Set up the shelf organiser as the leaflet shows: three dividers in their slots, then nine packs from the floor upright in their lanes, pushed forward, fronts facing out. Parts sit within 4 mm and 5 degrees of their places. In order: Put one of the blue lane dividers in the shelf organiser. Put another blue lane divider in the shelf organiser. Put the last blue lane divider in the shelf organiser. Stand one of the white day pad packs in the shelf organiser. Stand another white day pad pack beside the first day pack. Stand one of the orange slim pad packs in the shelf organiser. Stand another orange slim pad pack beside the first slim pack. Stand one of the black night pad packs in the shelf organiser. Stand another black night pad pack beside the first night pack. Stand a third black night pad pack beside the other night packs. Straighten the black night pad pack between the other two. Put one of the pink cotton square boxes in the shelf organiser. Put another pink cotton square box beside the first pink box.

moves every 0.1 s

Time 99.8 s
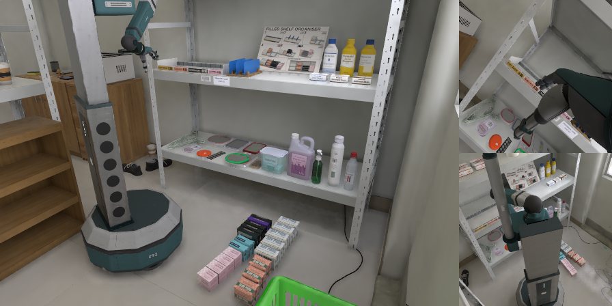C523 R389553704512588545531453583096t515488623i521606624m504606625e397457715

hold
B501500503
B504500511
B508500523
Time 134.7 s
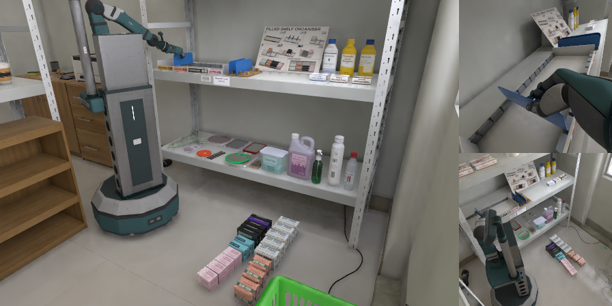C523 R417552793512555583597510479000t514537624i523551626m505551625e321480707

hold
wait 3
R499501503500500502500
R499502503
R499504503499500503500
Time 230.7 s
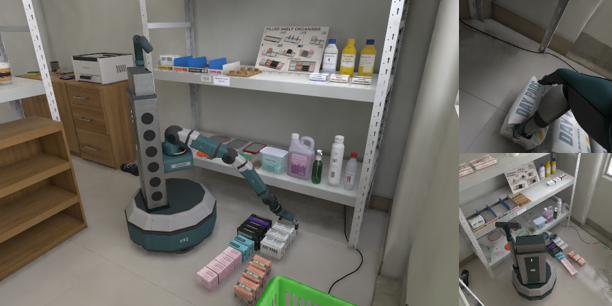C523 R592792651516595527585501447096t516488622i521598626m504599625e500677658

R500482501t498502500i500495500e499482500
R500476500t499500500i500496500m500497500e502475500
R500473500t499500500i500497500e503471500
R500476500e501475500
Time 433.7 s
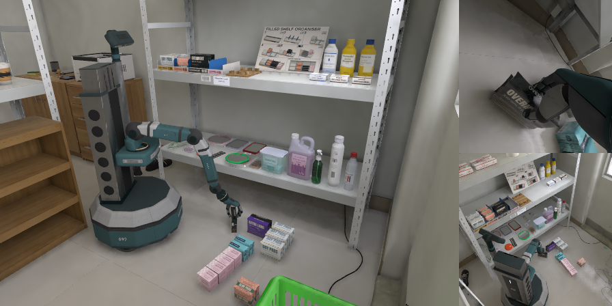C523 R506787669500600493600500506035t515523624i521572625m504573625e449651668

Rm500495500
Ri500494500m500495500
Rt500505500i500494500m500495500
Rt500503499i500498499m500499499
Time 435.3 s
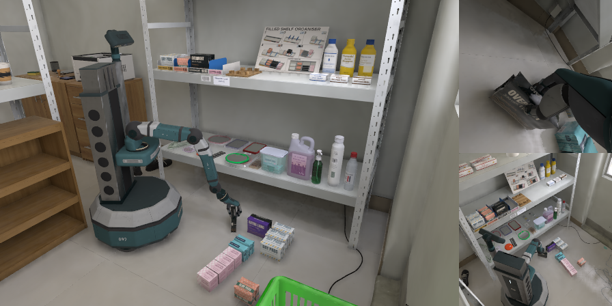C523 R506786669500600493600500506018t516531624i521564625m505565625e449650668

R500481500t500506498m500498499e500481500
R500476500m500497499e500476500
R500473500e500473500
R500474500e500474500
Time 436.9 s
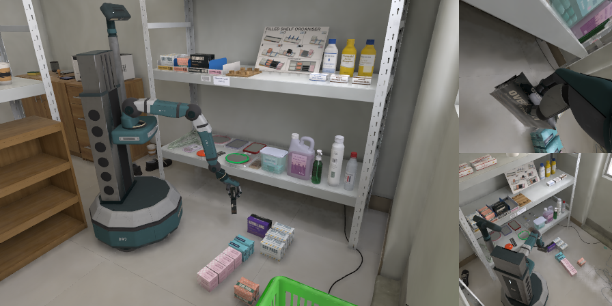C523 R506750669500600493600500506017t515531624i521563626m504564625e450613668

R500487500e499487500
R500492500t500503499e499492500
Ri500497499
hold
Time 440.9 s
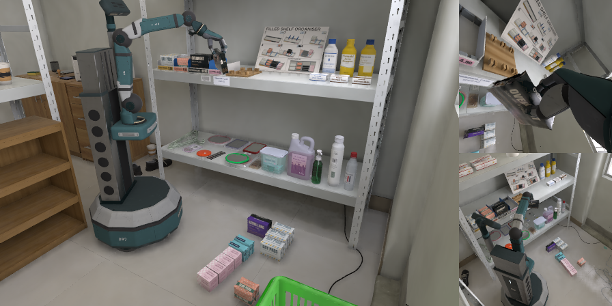C523 R487536691524596488592482534019t514530625i521564626m504563625e365516672

R489459556500486498500
R487469563500485498500
R487478567500484498500
R486486571501483498500
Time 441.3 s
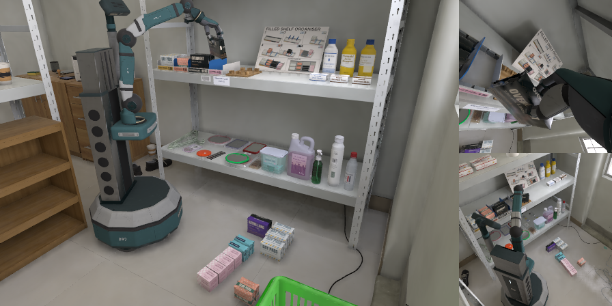C523 R482522715529596492582480553019t514530625i521564626m504563625e370517674

R485491574501483498500
R484496575501484498500
R485500575501484499500
R484502576501485499500
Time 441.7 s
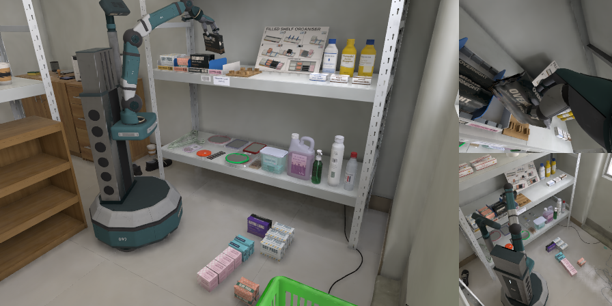C523 R476519745532595500567478571019t514530625i521564626m504563625e377518680

R484503575501486499500
R484503571501487499500
R486504565501489500500
R489504549501492500500
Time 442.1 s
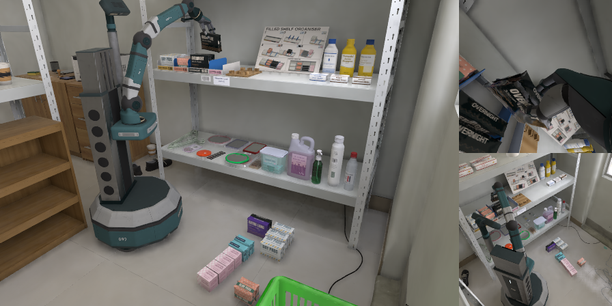C523 R470520773532595506552477582019t514530625i521564626m504563625e386522692

R492503532501495500500
R495501516
R498500507
hold
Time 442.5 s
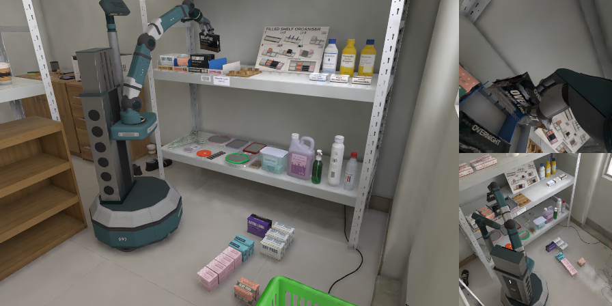C523 R468521782531595508549477584019t514530625i521564626m504563625e388524697

hold
hold
hold
R500500500
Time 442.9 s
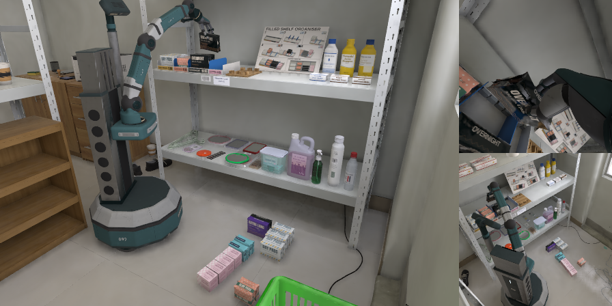C523 R468521782531595508549477584019t514530625i521564626m504563625e388524697

hold
hold
R500504500497499501500
R499508501494498503500
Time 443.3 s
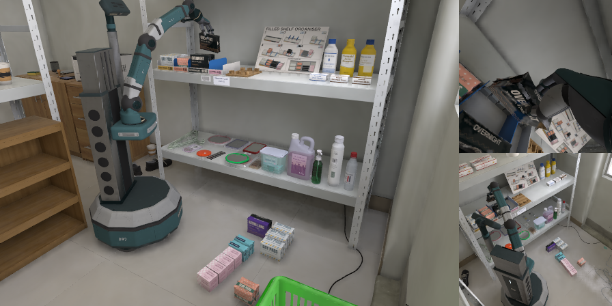C523 R468522782530595506548480585019t514530625i521564626m504563625e389524697

R500513502492498505500
R500515502491498506500
R501515503492499506500
R502514503495499504500
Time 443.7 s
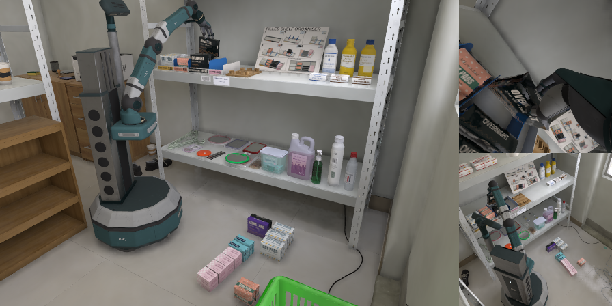C523 R468528783523597495547493588019t514530625i521564626m504563625e395529704

R502510502497500503500
R501506501498500502500
hold
hold
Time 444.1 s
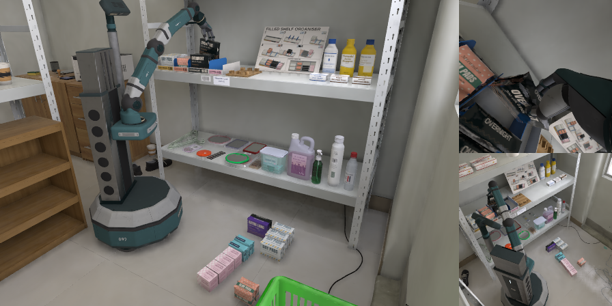C523 R468531783521598493547497588019t514530625i521564626m504563625e397531707

hold
hold
hold
hold
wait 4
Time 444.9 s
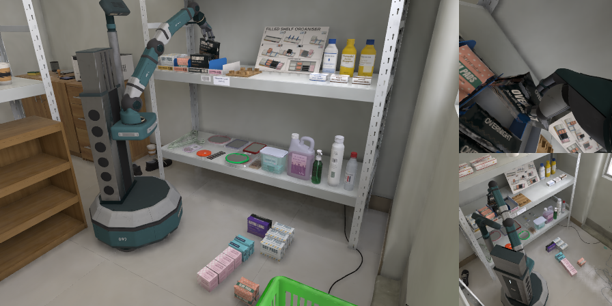C523 R468531783521598493547496588019t514530625i521564626m504563625e397531707

R502500499
R504500497499500500500
R506500496498500501500
R506500496498500501500
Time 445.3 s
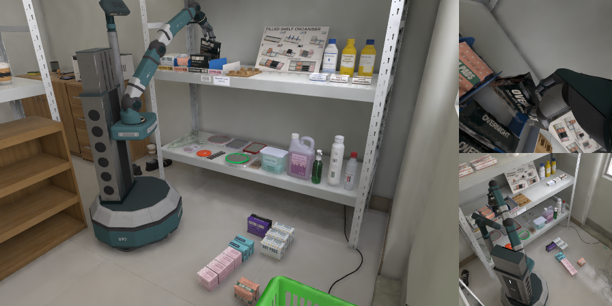C523 R470531782520598491547498588019t514530625i521564626m504563625e399533708

R505503498e503501501
R502505498499500500500
R500508499
R500511500
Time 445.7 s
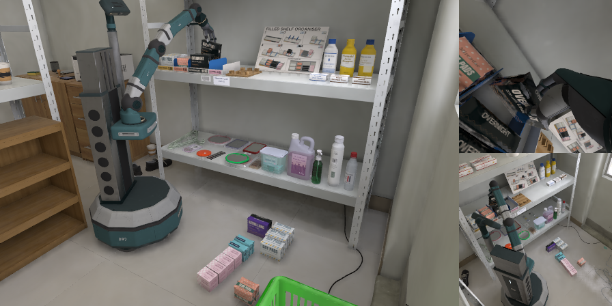C523 R471534782520598490547500588019t514530625i521564626m504563625e399532707

R499512500499500501500
R499513500
R498515500498500502500
R496514497496500504500
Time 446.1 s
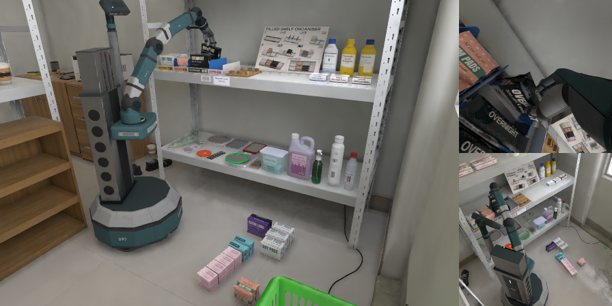C523 R470540781517598488547503588019t514530625i521564626m504563625e396530705

R495514495494500506500
R494514494494500506500
R494511493496500504500
R495509494498500502500
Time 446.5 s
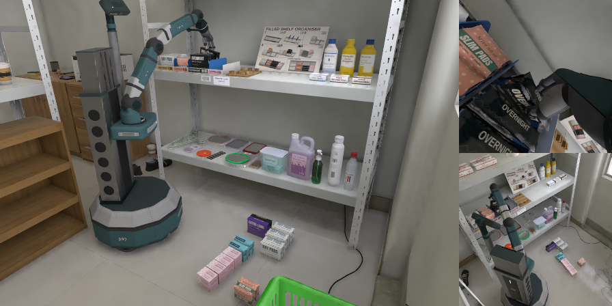C523 R468545779511598481546512588019t514530625i521564626m504563625e397530705

R496508497
R497508500
R497507501500499500500
R497507501
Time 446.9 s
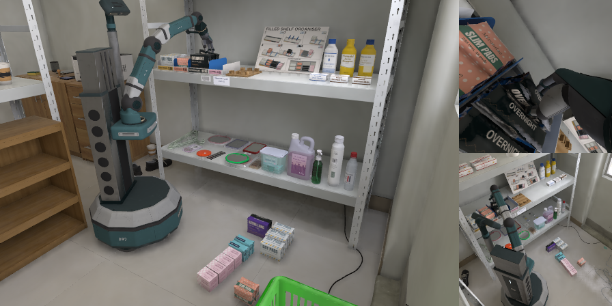C523 R466549778511597480546513588019t514530625i521564626m504563625e394528703

R497506501
R498503501
R499500501
R499498500
